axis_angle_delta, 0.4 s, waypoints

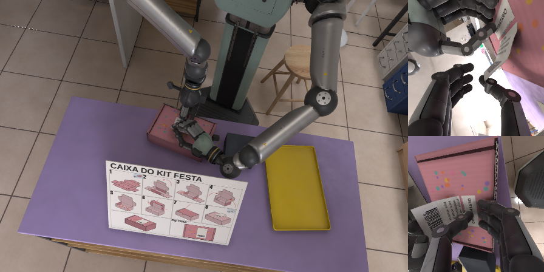R 486 -43 911, 30 2 -95, -95 -5 -30, 7, tips 0 -14 145, 23 11 146, 0 11 146, -23 11 146. L 574 -32 972, -25 -97 -7, 50 -7 -86, 10, tips 0 15 145, 23 -13 147, 0 -13 147, -23 -13 146. Base. Camera 1018 170 1899, -44 -10 -89, -42 90 10

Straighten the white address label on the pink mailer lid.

right position: -0.1 0.0 -0.6; rotation: 0.04 -1.00 -0.08 4.0; gripper: 1.5; thumb: 0.0 0.0 0.0; index: 0.0 0.7 0.4; middle: 0.0 0.8 0.2; ring: 0.0 0.7 0.3
left position: -0.1 0.0 -0.2; rotation: 0.18 0.98 -0.02 13.6; gripper: 1.0; thumb: 0.0 0.0 0.0; index: 0.0 0.0 0.0; middle: 0.0 0.1 0.0; ring: 0.0 0.0 0.0
base: 0.0 0.0 0.0
